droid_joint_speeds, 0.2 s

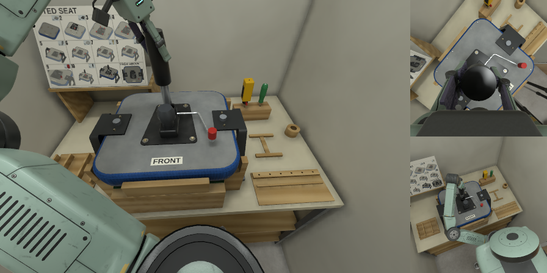R joints -67 116 60 82 57 99 -162, 718 86 1156, 24 -28 -93, -77 -64 -1, 48. Torso joints 598. Base. Head -4 47. Camera 236 -6 1327, 68 -5 -73, -7 -100 0

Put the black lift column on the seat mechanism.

[-0.05, -0.04, 0.00, 0.20, 0.00, -0.09, -0.10, 0.68, 0.000, 0.000, 0.000, 0.00, 0.00, 0.00]
